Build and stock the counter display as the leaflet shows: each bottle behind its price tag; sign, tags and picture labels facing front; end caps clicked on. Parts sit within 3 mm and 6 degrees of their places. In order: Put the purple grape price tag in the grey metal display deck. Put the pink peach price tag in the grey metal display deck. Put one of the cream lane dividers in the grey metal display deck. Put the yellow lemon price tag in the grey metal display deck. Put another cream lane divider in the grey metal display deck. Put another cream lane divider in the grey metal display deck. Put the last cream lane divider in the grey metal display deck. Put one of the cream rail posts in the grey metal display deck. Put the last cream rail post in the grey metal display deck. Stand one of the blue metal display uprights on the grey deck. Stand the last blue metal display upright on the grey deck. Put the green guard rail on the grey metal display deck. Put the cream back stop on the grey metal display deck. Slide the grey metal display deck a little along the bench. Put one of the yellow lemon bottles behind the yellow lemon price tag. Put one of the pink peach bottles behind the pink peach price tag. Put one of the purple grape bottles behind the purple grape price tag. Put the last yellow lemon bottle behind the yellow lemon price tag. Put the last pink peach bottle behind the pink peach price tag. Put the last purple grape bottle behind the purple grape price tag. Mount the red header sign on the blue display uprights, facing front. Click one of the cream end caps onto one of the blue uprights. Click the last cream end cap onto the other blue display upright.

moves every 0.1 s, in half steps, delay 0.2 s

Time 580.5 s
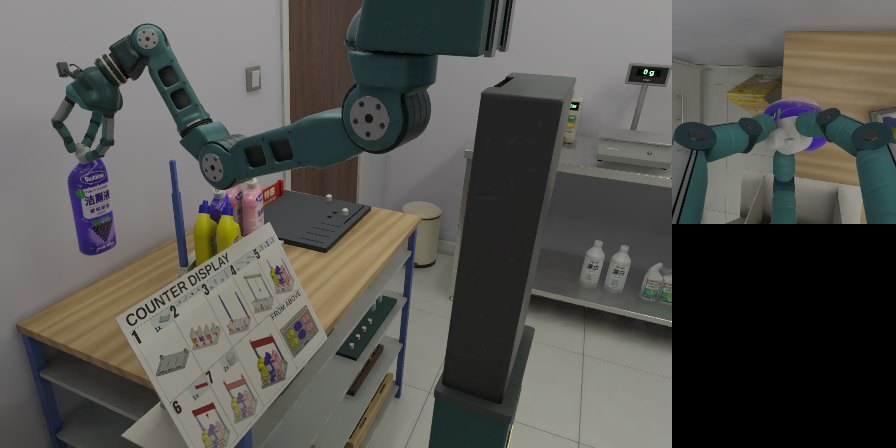C524 R379569488460592500574532559023t500483651i517510651m480512652e454569476

R531436470497476499500t499525485i463484472m539479469
R517462482497486499500t499525485i463484472m539479469
Rt499525485i463484472m539479469
Rt499525485i463484472m539479469
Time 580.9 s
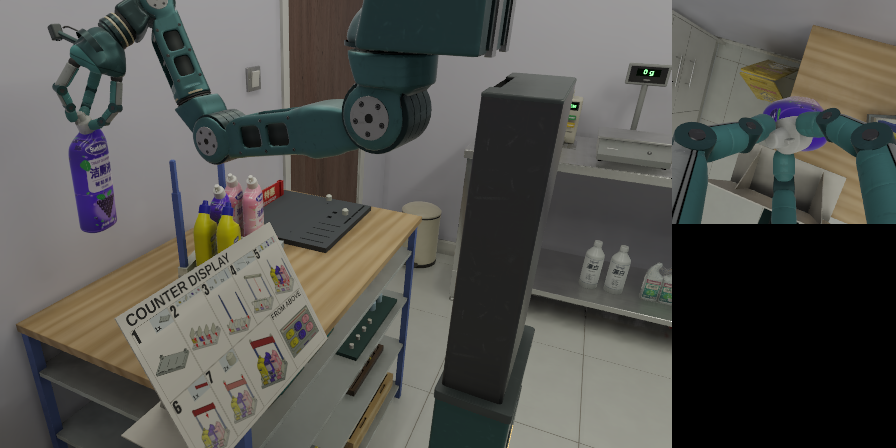C524 R387551478461592490556532576023t500483651i517510651m480512652e451558478

Ri463484472m539479469
Rt499525486i463485472m540479469
Rt499525485i463485471m540479468
Rt499525485i463485471m540479468
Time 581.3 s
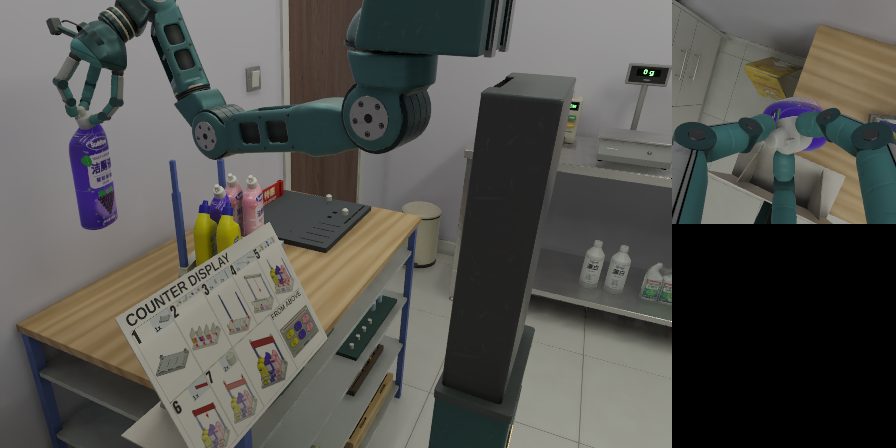C524 R388550477462592488554533578023t500483651i517510651m480512652e451557479

Rt499525486i463485472m540479468 B500500502
Rt499525486i463485472m540479468 B500500510
Rt499525486i463485472m540479468 B500500523
R502496496t499525486i463485472m540479468 B500500536
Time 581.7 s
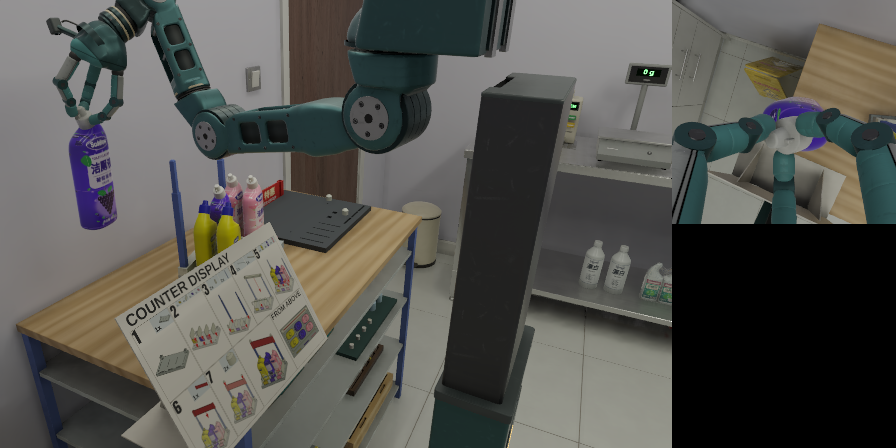C524 R388549477462592488554533578023t500483651i517510651m480512652e451557478

Rt499525486i463485472m540479468 B501500548
Rt499525486i463485472m540479468 B501500558
R502494495t499525486i463485472m540478468 B501500567
Rt499524486i463485472m540478467 B500500574
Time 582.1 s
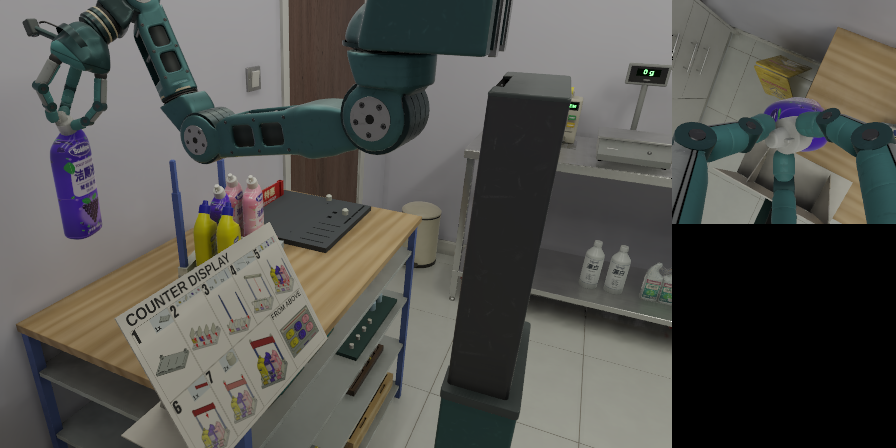C524 R384550464463592485547533582023t500483651i517510651m480512652e447557470

R503494497t499524486i463485472m540478467 B501500578
Rt499524486i463485472m541478467 B501500580
Rt499524486i463485471m541478466 B501500582
Rt499524486i463485471m541478466 B500500581
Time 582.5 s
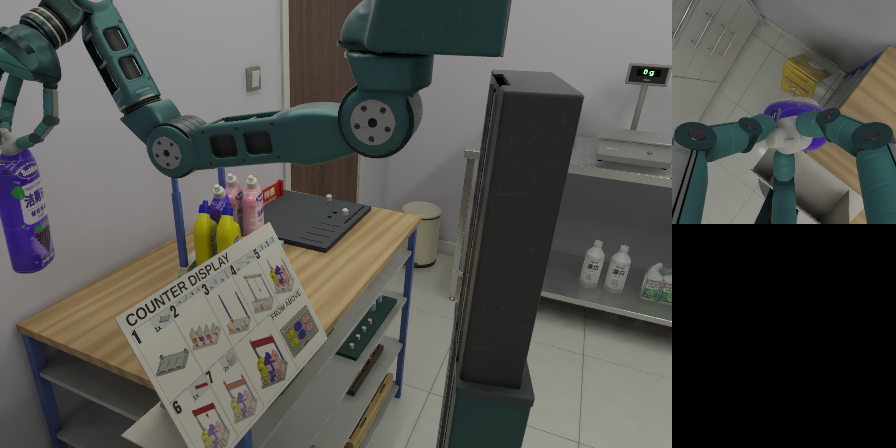C524 R379550430467592478529533590023t500483651i517510651m480511652e439557450

Rt499524487i463486472m541479467 B501500577
Rt499524486i463486471m540479467 B501500571
R504494504t499524487i463486472m541479467 B501500563
Rt499524486i463486471m541478466 B500500554
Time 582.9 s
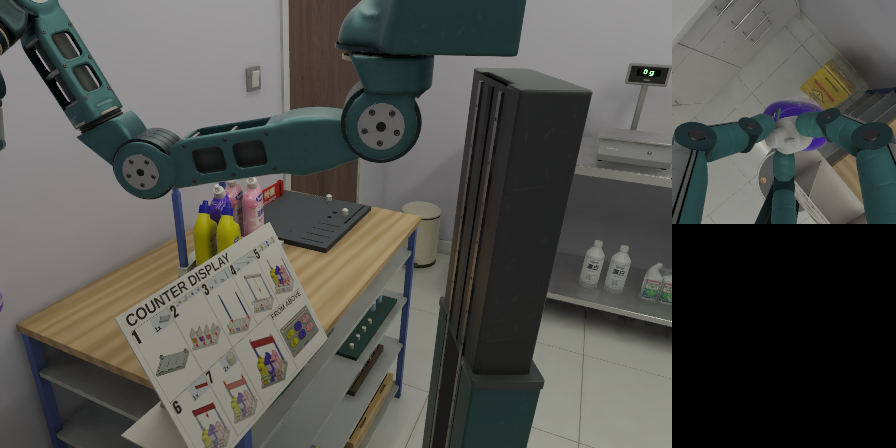C524 R382550393473592471508533594023t500483651i517510651m480511652e436557426

Rt499524487i463486472m541479467 B500500543
Rt499523487i462486472m541479467 B500500531
R503494507t499523487i462486471m540479467 B500500518
Rt499523487i462486471m541479466 B499500508
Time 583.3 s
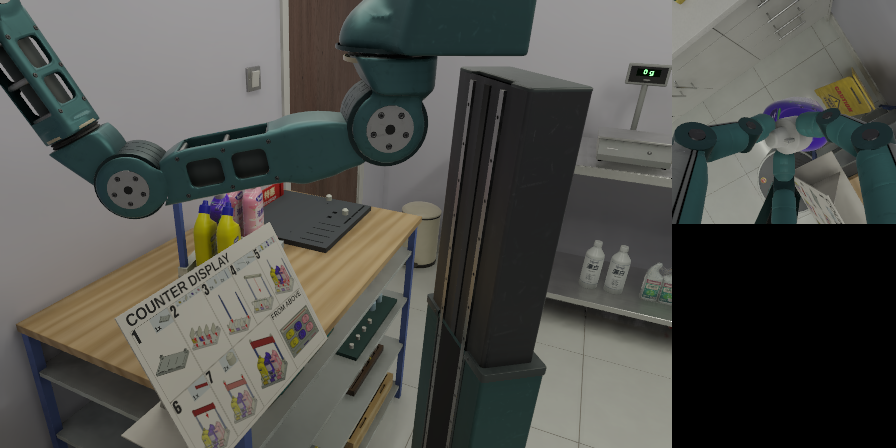C524 R389550368478592467493533594023t500483651i517510651m480511652e437557410

R501496508t499523487i462486471m541479467 B496500508
Rt499523487i462486471m540479467 B489500517
R506494501t499523487i462486471m540479467 B482500530
R511492496t499523487i462486471m541479466 B475499542
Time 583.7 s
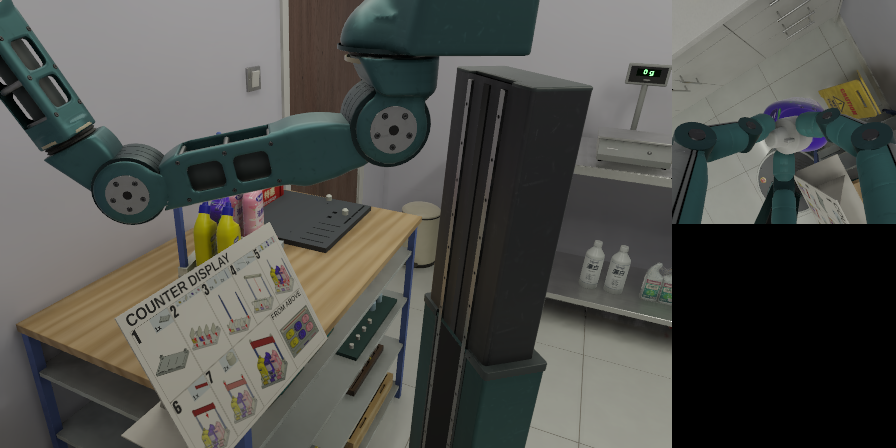C524 R391550364479592466489533594023t500483651i517510651m480511652e438557406

R513490495t499523487i462486471m541479466 B469499553
Rt499523488i462486472m541479467 B464498561
R508492502t499523488i462486472m540479467 B459498568
Rt499523487i462487471m541479466 B456497575
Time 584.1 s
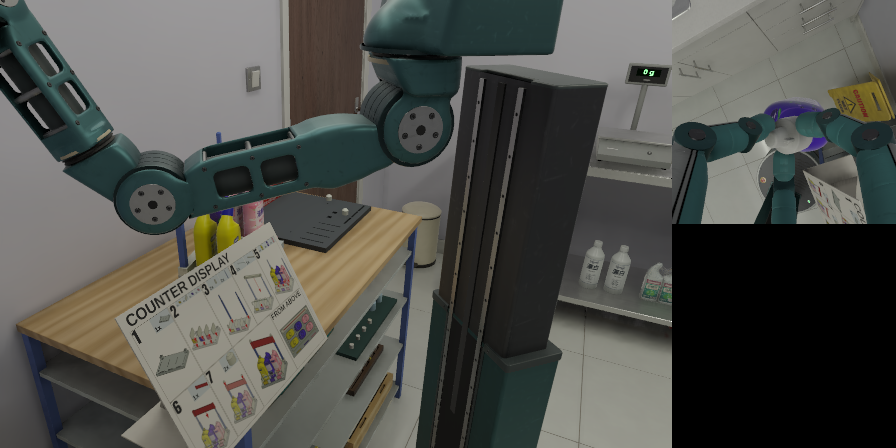C524 R408550350483592464479533592023t500483651i517510651m480511652e450557398

R504494506t499523487i462487471m541479466 B453497578
R505494504t499523488i462487472m541479466 B451496582
Rt499523487i462487471m540479467 B450496584
Rt499523487i462487471m541479466 B450496584
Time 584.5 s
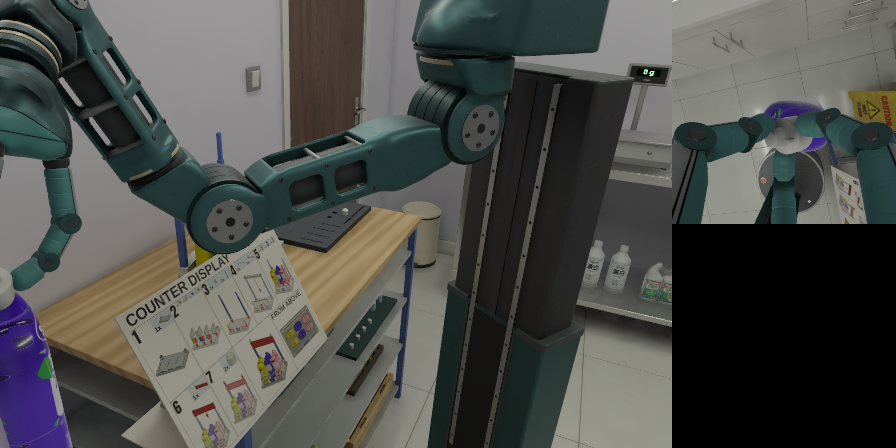C524 R443550331491592461460533586023t500483652i517510651m480511652e474557386

Rt499523488i462487472m541479467 B451496580
Rt499522488i462487471m541479466 B453496578
Rt499522488i462487472m540479467 B457497572
Rt499522488i462487471m541479466 B460497565
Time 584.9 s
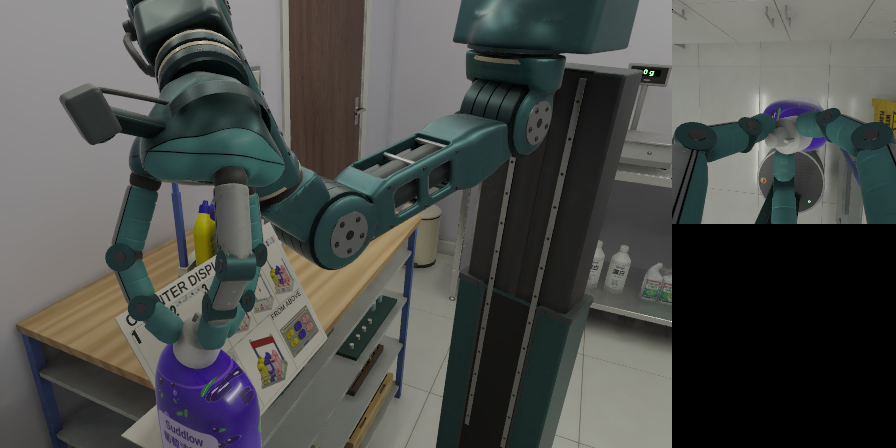C524 R483550319499592460443532575023t500483652i517510651m480511652e505557380

Rt499522488i462487471m541479467 B464498558
Rt499522488i462487471m541479466 B470498550
R497496502t499522488i462487471m540479467 B476498539
Rt499522488i462487471m541479466 B482499529
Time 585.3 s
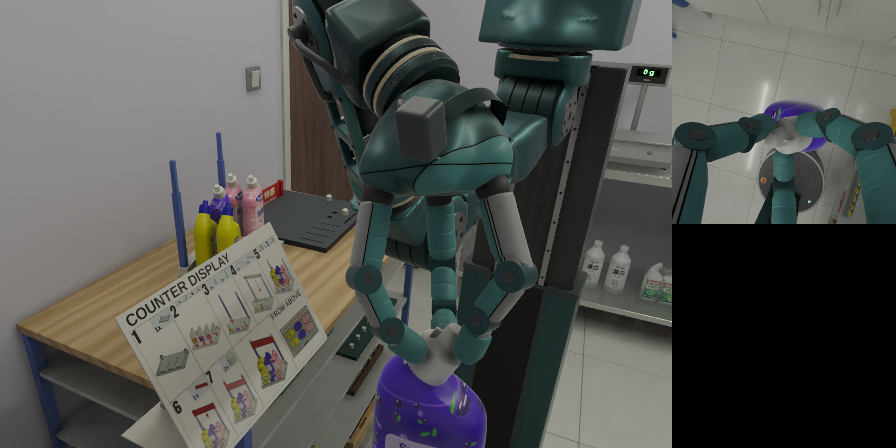C524 R522549317507592461429533562023t500483652i517510651m480511652e530557380

Rt499522488i462487471m540479467 B489499517
R491496501t499522488i462487471m541479466
Rt499522488i462488471m541479467 B496499496
Rt499522488i462488471m541479466 B490499484
